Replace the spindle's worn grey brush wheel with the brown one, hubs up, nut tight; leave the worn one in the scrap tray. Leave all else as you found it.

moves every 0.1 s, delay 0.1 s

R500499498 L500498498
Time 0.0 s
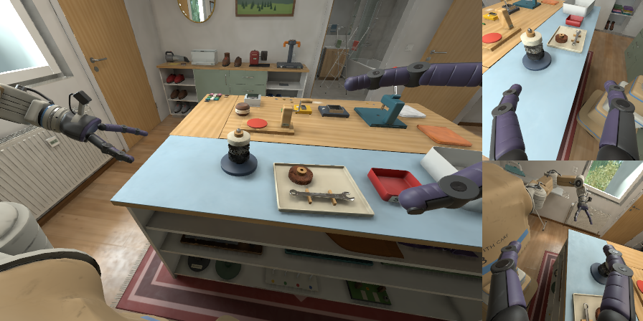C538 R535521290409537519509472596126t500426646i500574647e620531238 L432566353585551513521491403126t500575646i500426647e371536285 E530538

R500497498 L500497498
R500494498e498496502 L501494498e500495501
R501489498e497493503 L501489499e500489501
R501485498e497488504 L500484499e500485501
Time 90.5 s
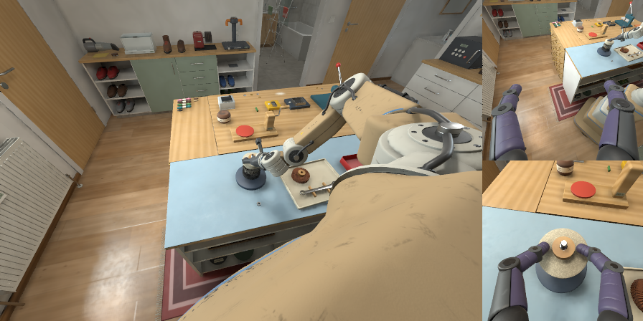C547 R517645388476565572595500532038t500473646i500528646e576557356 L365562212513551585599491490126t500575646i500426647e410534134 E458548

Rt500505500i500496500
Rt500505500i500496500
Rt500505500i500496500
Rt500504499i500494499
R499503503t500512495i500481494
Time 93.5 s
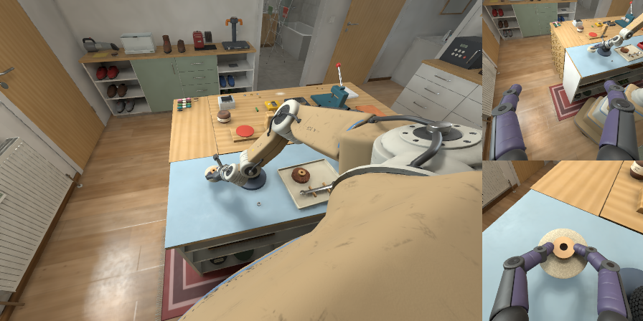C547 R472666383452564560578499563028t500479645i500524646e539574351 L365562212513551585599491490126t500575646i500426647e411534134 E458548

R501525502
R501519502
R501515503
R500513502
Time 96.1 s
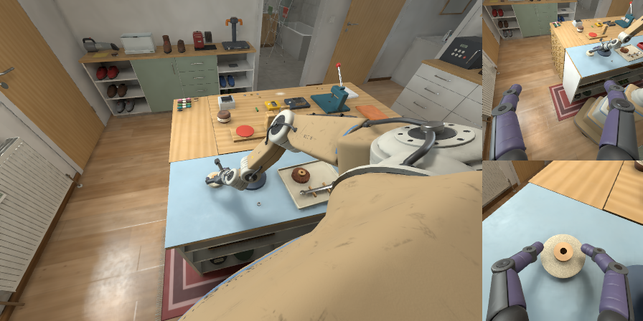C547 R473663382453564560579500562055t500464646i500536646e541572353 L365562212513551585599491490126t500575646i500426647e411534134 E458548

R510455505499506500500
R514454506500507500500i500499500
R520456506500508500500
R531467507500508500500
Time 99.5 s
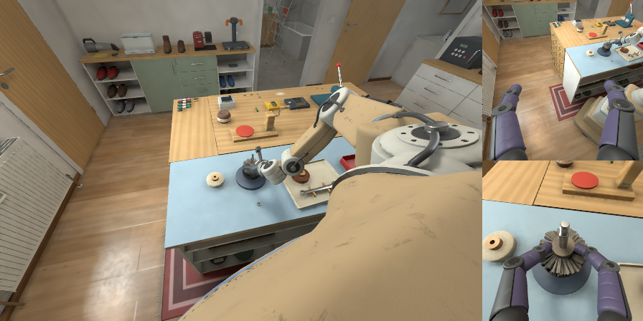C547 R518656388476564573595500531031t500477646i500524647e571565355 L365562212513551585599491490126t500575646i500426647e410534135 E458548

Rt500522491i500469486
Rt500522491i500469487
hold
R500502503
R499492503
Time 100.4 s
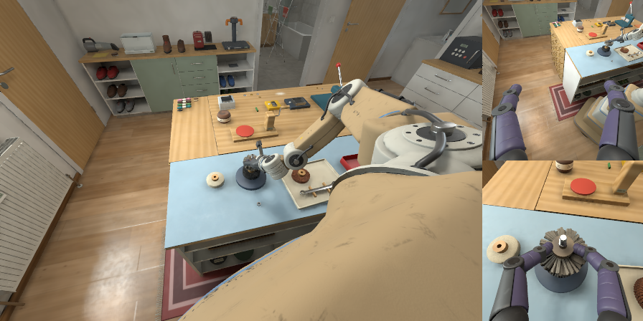C547 R518643388476564573595500531028t500478646i500523646e578558355 L365562212513551585599491490126t500575646i500426647e410534134 E458548

R500467503t500520492i500472488
R500469504t500522491i500469487
R502471504499501499500
R503477503
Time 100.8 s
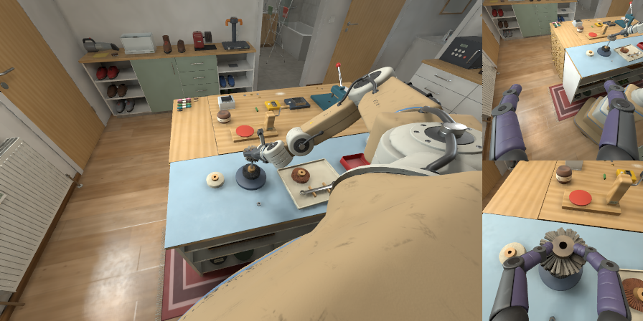C547 R518629388477565573595500531028t500478646i500523646e585552353 L365562212513551585599491490126t500575646i500426647e410534134 E458548

R504484504
R504495504
R505504504
hold
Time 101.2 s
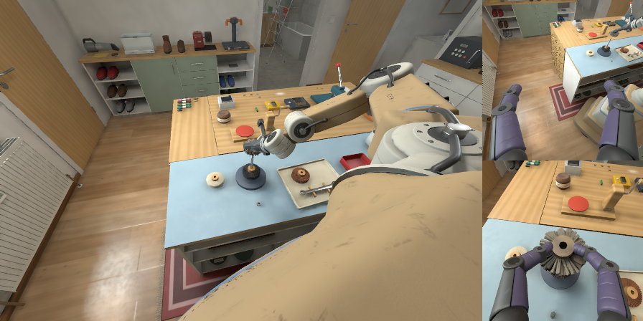C547 R517624388477565573595500531028t500478646i500523646e588550353 L365562212513551585599491490126t500575646i500426647e410534135 E458548

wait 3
R505508503
hold
R505507503
hold
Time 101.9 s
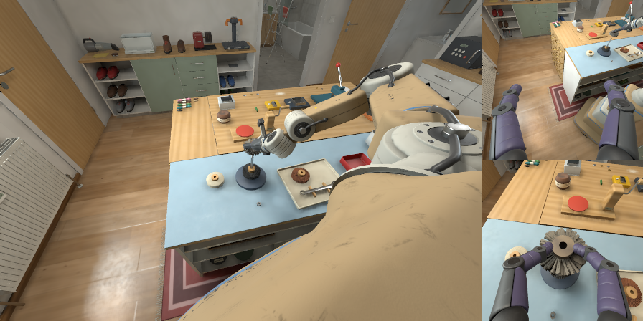C547 R518624388477565573595500530028t500478646i500523646e588550353 L365562212513551585599491490126t500575646i500426647e410534134 E458548

R505508503
hold
B500498497
B501493487
B501485472
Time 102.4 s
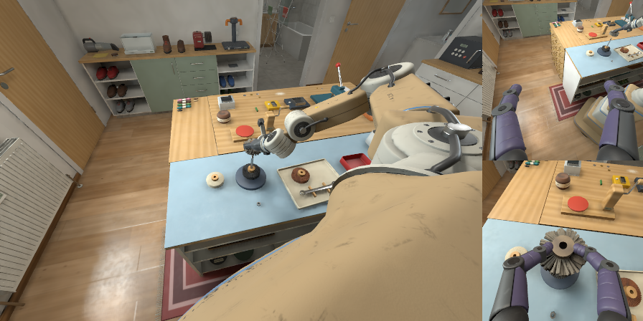C547 R518623388477565573595500530028t500478646i500523646e589550353 L365562212513551585599491490126t500575646i500426647e411534135 E458548

B501477458
B501470444
B502465435
R506510503 B502461428
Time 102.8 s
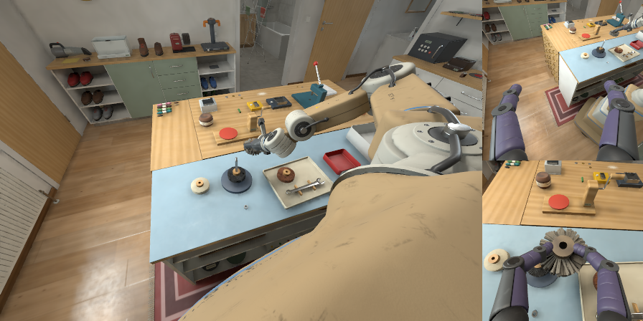C547 R518624389477565573595500530028t500478646i500523646e589550353 L366561213513551585599492490126t500575646i500426647e410534135 E458548

B501458424
B501459425
B501459426
B501463433
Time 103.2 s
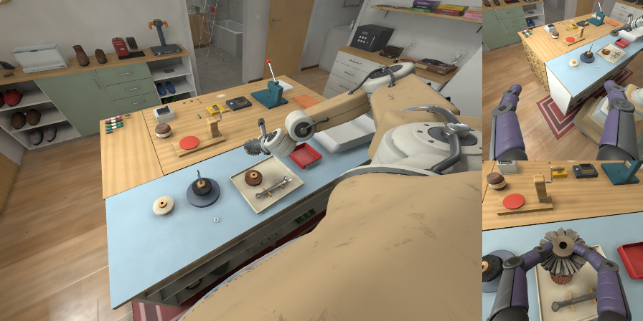C547 R518624388477565573595500530028t500478646i500523646e588550352 L365562212514551585599491489126t500575646i500426647e410534134 E458548

B501469442
B503476453
R485503500 L481511500 B503484469
R481498499 L477510496 B501492485
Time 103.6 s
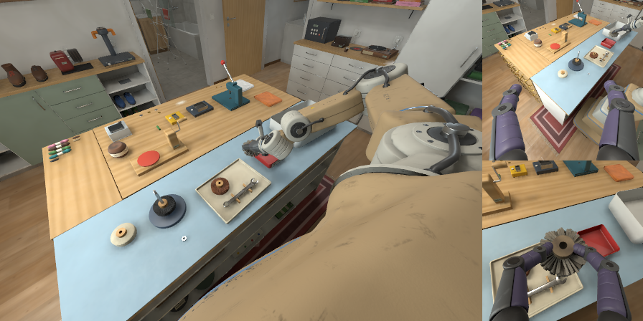C548 R511626386476565572595501531028t500478646i500523646e572552352 L358562211514551585599492489126t500575646i500426647e395534135 E458548

R487495497501500499500 L486503494500499500500
R496495496501499500500
hold
hold
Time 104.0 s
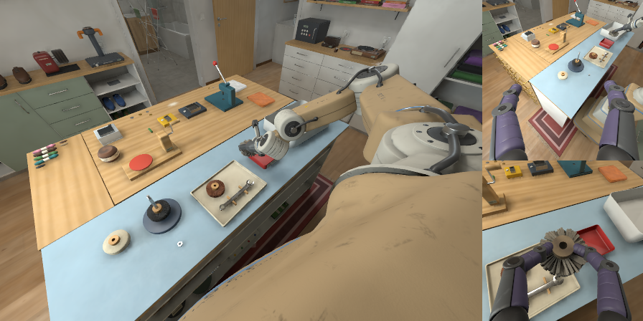C548 R511624386476564573595500531028t500478646i500523646e576551354 L359562210513551585599492490126t500575646i500426647e400534136 E458548

hold
L495501504
hold
R498500501
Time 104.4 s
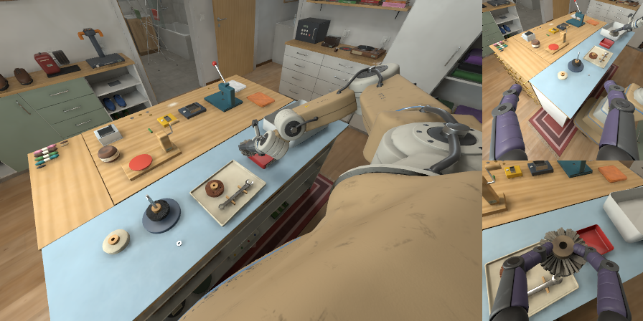C548 R511625386476565573595500531028t500478646i500523646e575551353 L358562211513551585599491490126t500575646i500426647e399534136 E458548

hold
hold
R503509511500501500500 L499501503
R507518521500502500500 L498501503
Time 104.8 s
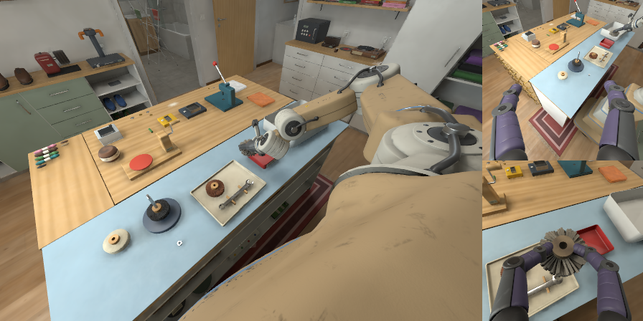C548 R511626388476564573595500531028t500478646i500523646e576552353 L358563211513551585599491490126t500575646i500426647e399534136 E458548

R513527529500504500500
R517531534500505500500
R520534536500505500500
R520534537500504500500
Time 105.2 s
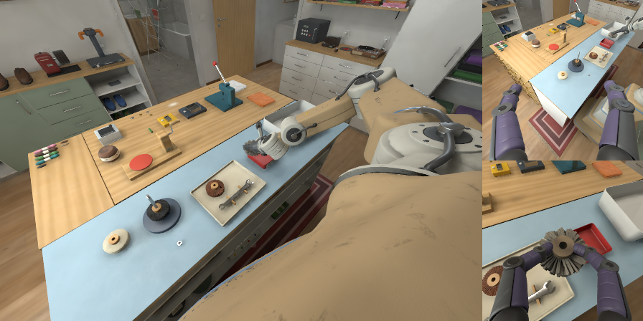C548 R519638400482565574597500524028t500478646i500523646e575555353 L358563211513551585599491490126t500575646i500426647e399534136 E458548

R520535538501504500500
R520535537501505500500
R520535537500505500500
R518533535500504500500
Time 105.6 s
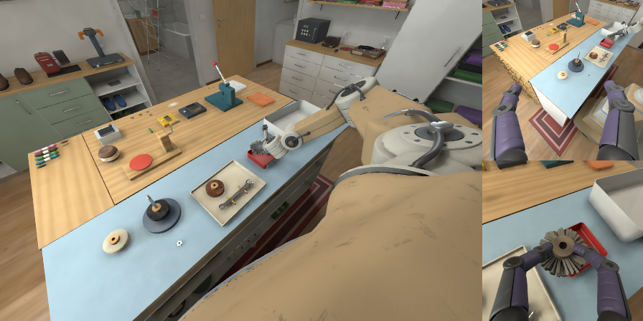C548 R527649412487564575598500517028t500478646i500523646e569562353 L358563211513551585599491490126t500575646i500426647e399534136 E458548

R515529530500503500500
R511522523500503500500
R506513514
hold
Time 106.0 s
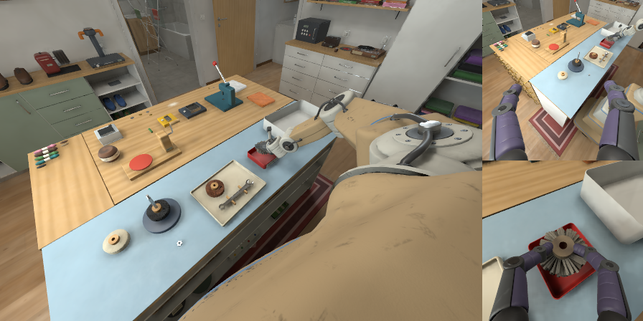C548 R534659422490565576599501512028t500478646i500523646e563569352 L358563211513551585599491490126t500575646i500426647e399534135 E458548

hold
hold
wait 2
R498504505
hold
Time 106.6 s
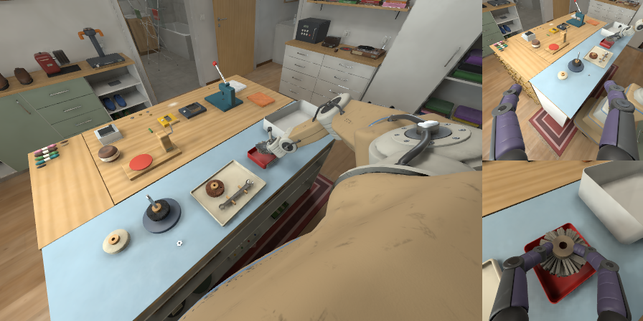C548 R533659423490565576599500512028t500478646i500523646e563569352 L358563211513551585599492490126t500575646i500426647e399534136 E458548

hold
hold
R500513504
R500524506501499499500
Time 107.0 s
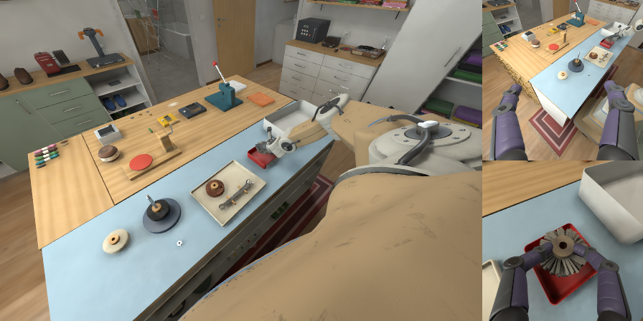C548 R533660423490564576599500512028t500478646i500523646e562570352 L358563211513551585599491490126t500575646i500426647e399534136 E458548

R500528506
R499527505
R499524505500500500500
R499520505
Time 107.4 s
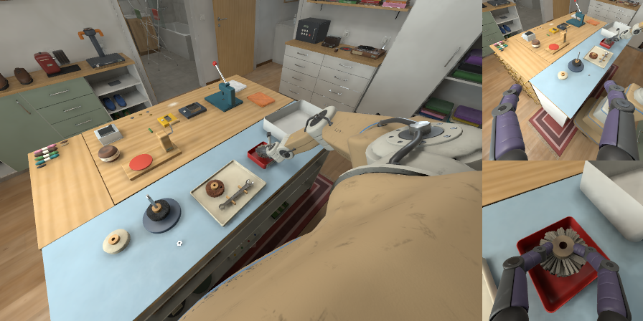C548 R534670424490564576599500513028t500478646i500523646e555580348 L358563211513551585599491490126t500575646i500426647e399534135 E458548

R499515505
R499513504
R499512505
R498511505
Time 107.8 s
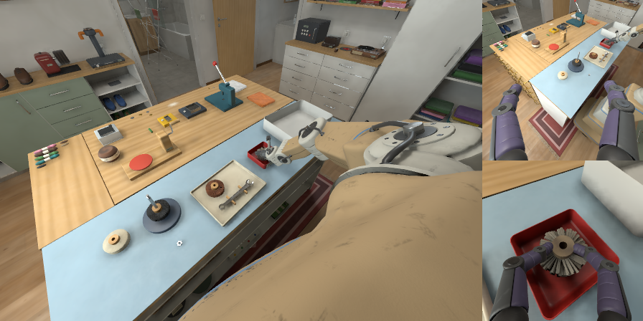C548 R534674424491564576599500512028t500478646i500523646e552584346 L358563211513551585599491490126t500575646i500426647e399534136 E458548

R499509505
hold
hold
R498506506
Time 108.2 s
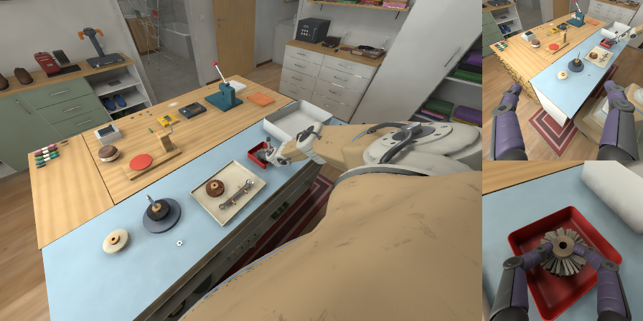C548 R534675423491564576599500512028t500478646i500523646e552585345 L358563211513551585599491490126t500575646i500426647e399534136 E458548

hold
hold
Rt500517494i500476491
R499506505500500500500t500506498i500491498
Rt500499500i500501500
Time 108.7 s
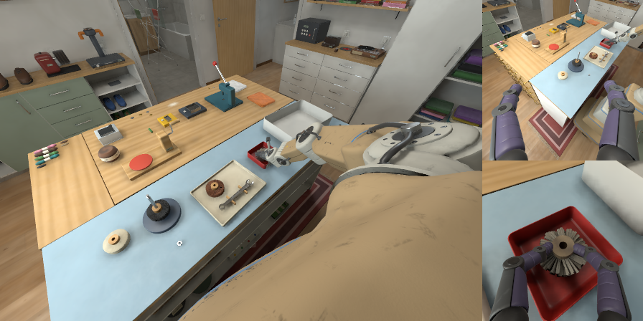C548 R534675424491564576599500512028t500478646i500523646e551585345 L358563211513551585599491490126t500575646i500426647e399534136 E458548

Rt500497500i500503500
Rt500495500i500504500
R499503506t500488500i500511500
R499492505i500509500
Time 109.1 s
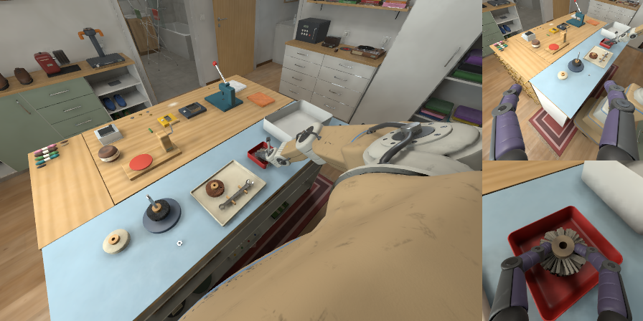C548 R534675424491564576599500512037t500473646i500527647e552585345 L358563211513551585599491490126t500575646i500426647e399534136 E458548

R498479505t500494500i500506500
R497470502
R492467497500498500500
R481476487499494500500
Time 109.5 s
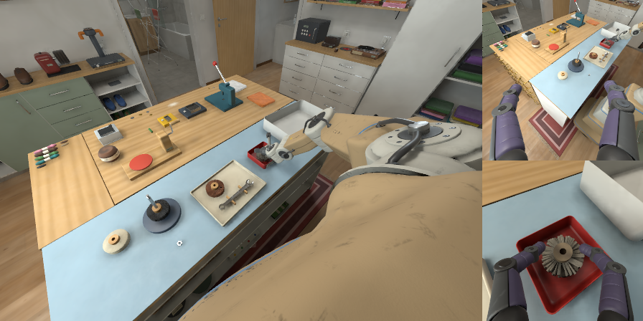C548 R533664423491564576599500512053t500465646i500534647e561572352 L358563211513551585599491490126t500575646i500426647e399534135 E458548

R469488477499490500500e522475505
R461498471500488500500e512485503
R459504469500488500500
R458506469500488500500
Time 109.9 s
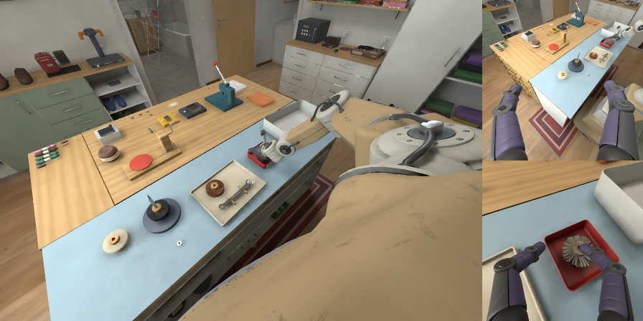C548 R520658412481564574597500525053t500465646i500535647e561567353 L358563211513551585599492490126t500575646i500426647e399534136 E458548

R458507468500488500500
R458507468500488500500
R458507467500487500500
R457507468500487500500
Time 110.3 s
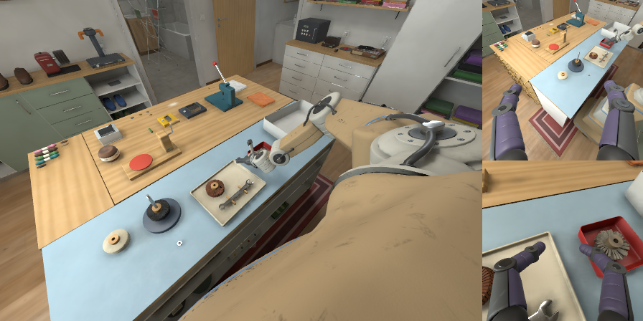C548 R503660398469564570591499541053t500465646i500535647e556570353 L358563211513551585599491490126t500575646i500426647e399534136 E458548

R457507468500488501500
R457507469500488501500
R457506468500487500500
R457506468500487500500
